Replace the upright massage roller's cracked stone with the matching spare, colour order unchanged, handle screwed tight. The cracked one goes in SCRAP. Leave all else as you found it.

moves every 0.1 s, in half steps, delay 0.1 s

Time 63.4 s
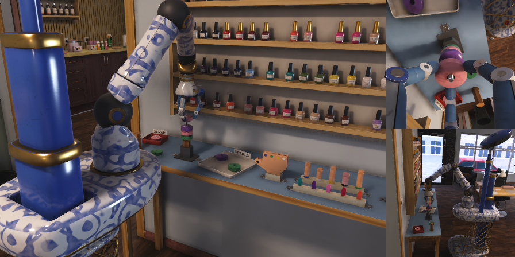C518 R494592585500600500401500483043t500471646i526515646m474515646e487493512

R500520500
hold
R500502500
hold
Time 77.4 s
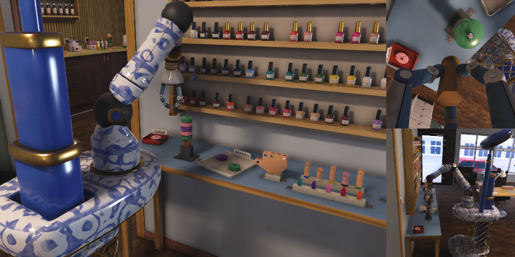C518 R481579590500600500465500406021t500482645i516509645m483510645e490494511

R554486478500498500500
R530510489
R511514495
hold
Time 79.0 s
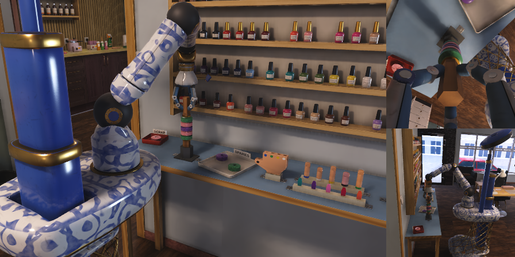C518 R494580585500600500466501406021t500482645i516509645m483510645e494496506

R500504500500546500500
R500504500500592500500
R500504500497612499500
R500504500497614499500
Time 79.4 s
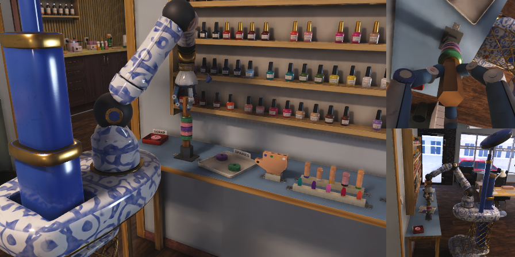C518 R494580585500600500430500428021t500482645i516509645m484510645e490493507

R500504500500614500500
R500504500500614500500
R500504500499614498500
R500504500499614498500
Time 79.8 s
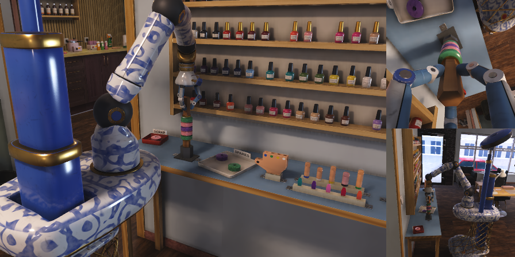C518 R494580585500600500401500513021t500482645i516508645m484510645e481489510

R500502500500614500500
R500502500500614500500e482494508
R501504502499614498500
R500504500500616500500
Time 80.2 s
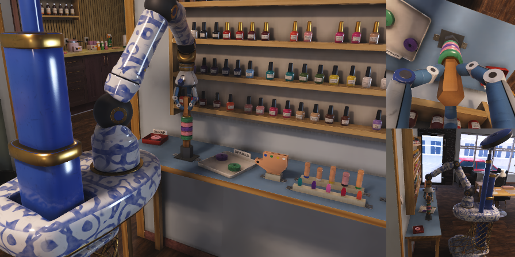C518 R494580585500600500435500576021t500482645i516508645m484510645e477487511

R500502500500614500500
R500502500499614498500
R501504502499614498500t500526484m531478474
R500502500500616500500
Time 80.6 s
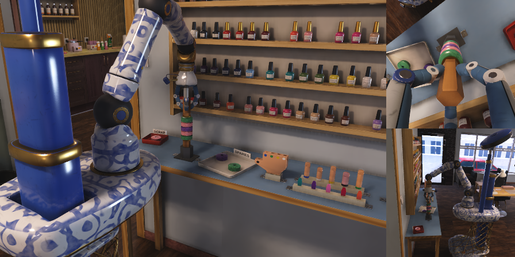C518 R494580585500600500512500599021t500482645i516508645m484510645e472486513

R502502499500614500500
R500502500499614498500
R500502500499614498500
R500502500501614497500
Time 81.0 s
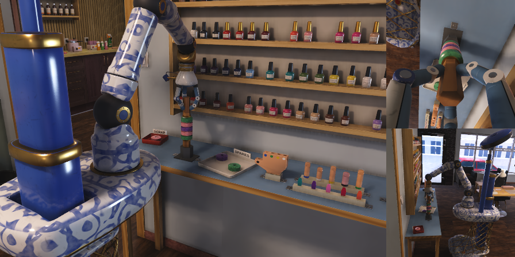C518 R494581585500600500587500549021t500482645i516509645m483509645e467485516

R500502500501614497500
R500502500500614500500e492500506
R502502499500614500500
R502502499499614498500
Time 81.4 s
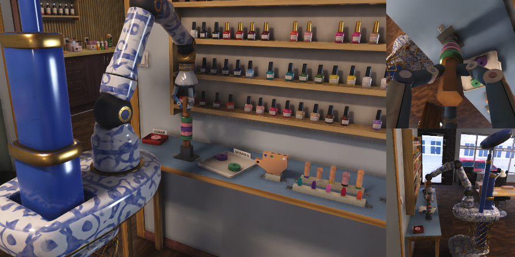C518 R494581585500600500598500479021t500482645i516509645m483509645e465485517

R500502500499614498500
R500502500499614498500
R500502500500614500500
R500502500500614500500
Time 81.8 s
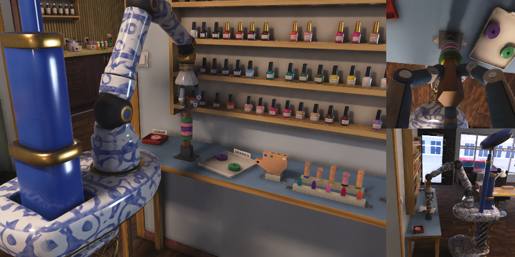C518 R494581585500600500542500409021t500482645i516509645m483509645e462485518

R500502500499614498500
R500502500499606498500
R500502500499568498500
R500502500500528500500
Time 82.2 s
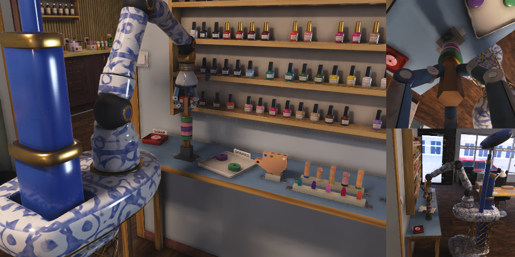C518 R494581585500600500477500403021t500482645i516509645m483509645e459484520

hold
hold
R499502498498498501500t500520489i475486484m525483482
Rt500507497i491495496m509493496
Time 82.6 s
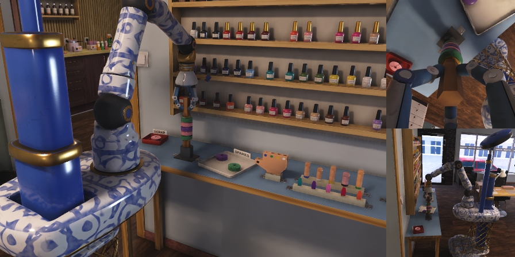C518 R494581585500600500471500404021t500482645i516509645m483509645e459484520

R500502500500496500500t500499500i501500500m500500501
R500504500500492500500t500499500m499501500
R500504500500476500500t500499500i501501500
R500502500500454500500t500498500i501501500m499501499
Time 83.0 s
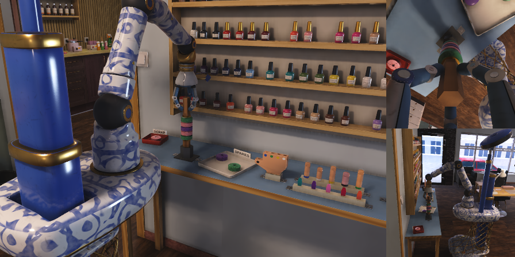C518 R494581585500600500477500403026t500480645i518510645m481510646e459484520

R500500500500424500500t500494500i505503500m495503500
R500498500501402502500t500492501i507504501m494504501e518500492
R500498500499392503500i507504501
R500498500500392500500i504502501
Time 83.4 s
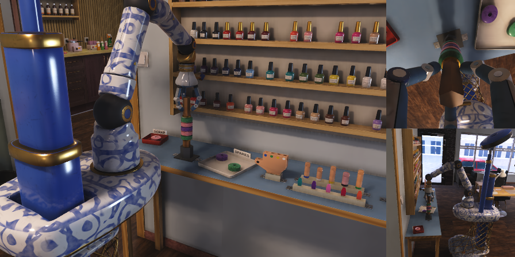C518 R494581585500600500535500406038t500473646i523513646m477513646e461484519

R498500501500392500500
R500500500501390502500
R502500499499390503500
R502498499501390502500
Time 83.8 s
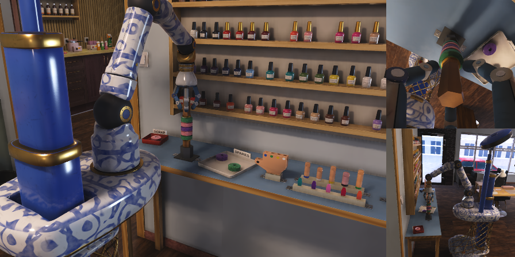C518 R494581585500600500592500460042t500471646i526515647m475514646e464485517

R500498500501390502500
R500498500500392500500
R500500500500392500500m499500500e520502491
R500500500501390502500
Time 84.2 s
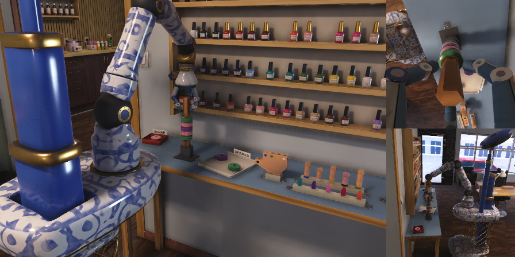C518 R494581585500600500592500539042t500471646i526515647m475514646e466485516

R502500499501390502500
R500500500500390500500
R498498501498392501500
R500498500498392501500
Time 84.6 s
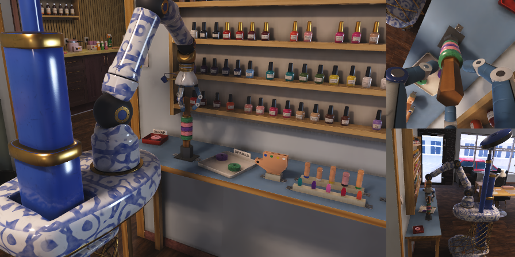C518 R494581585500600500536500593043t500471646i526515647m474514647e470485514

R500500500501390502500
R500500500501390502500
R500498500501392502500
R500498500500392500500e526510490
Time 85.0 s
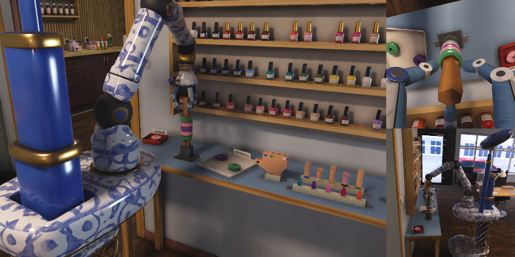C518 R494580585500600500457500590043t500471646i526515647m474514647e474486513

R500500500500390500500
R500500500500390500500
R500500500498390501500
R500498500499390503500
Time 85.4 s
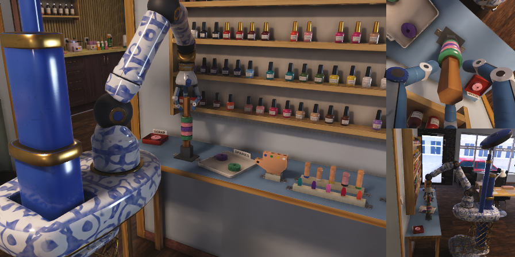C518 R494580585500600500405500532043t500471646i526515647m474514647e479488510

R500500500501392502500
R499500498501392502500
R499500498500390500500
R501498502500390500500e539520489
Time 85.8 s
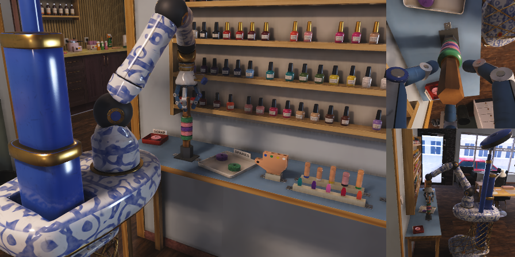C518 R494580585500600500412500453043t500471646i526515647m474514647e485491509

R500498500501392502500
R500500500501398502500
R500500500500436500500
R500500500500476500500
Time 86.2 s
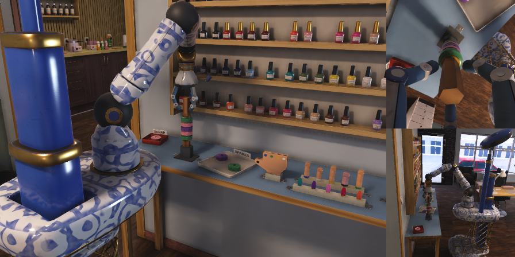C518 R494580585500600500467500405043t500471646i526515647m474514647e493495506

hold
hold
R502500499t500502500i498499500m502499500
Rt500507500i493496500m507496500
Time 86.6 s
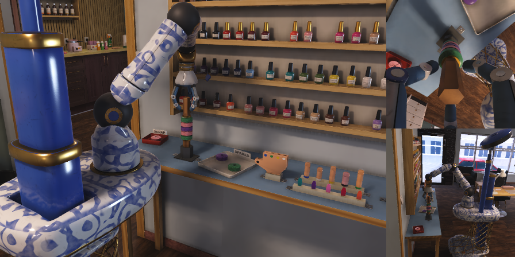C518 R494580585500600500471500404043t500471646i526515647m474514647e494496506

R502500499t500511500i490494500m510494500
Rt500511500i489494500m511494500
Rt500502499i495498498m504498498
Rt500511495i485491491m516491491
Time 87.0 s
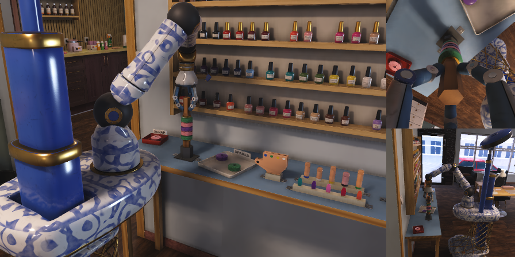C518 R494580585500600500471500404025t500480647i517510647m482510648e494496506

Rt500522487i472484479m529483479
hold
Rt500519490i476486484m525486483
R500496500500508500500
R500498500500546500500
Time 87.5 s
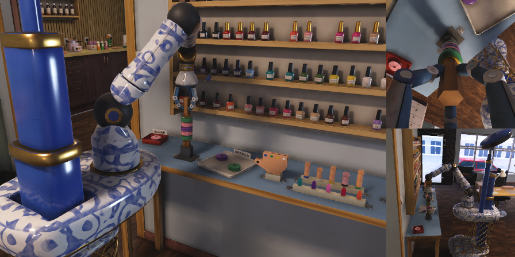C518 R494580585500600500471500404022t500481645i516509645m483509646e494496506

R500500500500588500500m525485483
R500500500499610498500
R502500499499614498500t500522488i472485481m528483480
R502500499499614498500t500524485i469483477m531481476
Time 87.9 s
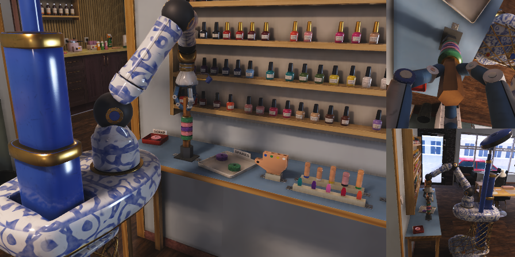C518 R494580585500600500426500433022t500481645i516508645m484510646e489492508

R499500498499614498500t500527483i466482473m533480472
R500500500499612498500
R500500500499614498500m533479473
R500500500500614500500
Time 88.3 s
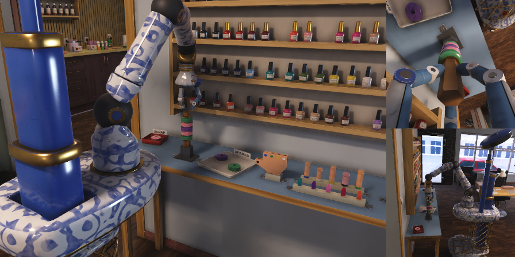C518 R494581585500600500400500510021t500482645i516509645m484510645e481489510

R500500500500612500500
R502500499499614498500e481494506
R500500500499614498500
R500500500499612498500
